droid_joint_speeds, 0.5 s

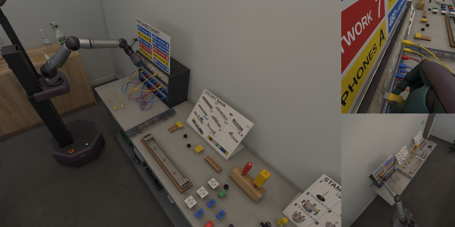R joints 32 50 29 54 120 -54 -70, 751 -295 1033, 52 5 -85, -2 -100 -7, 2, tips 13 35 124, 16 59 126, 7 45 63, -10 43 56, -22 42 51. Torso joints 625. Base. Camera 161 -1588 1842, 40 59 -70, 84 -55 2

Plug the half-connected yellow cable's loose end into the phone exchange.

[-0.05, 0.07, 0.00, -0.13, 0.00, -0.05, -0.03, 1.00, 0.007, 0.031, -0.017, 0.007, -0.030, -0.020, 0.000, 0.000, 0.000, 0.000, 0.000, 0.000, 0.000, 0.000, 0.000, 0.000, 0.000, 0.000, -0.002]
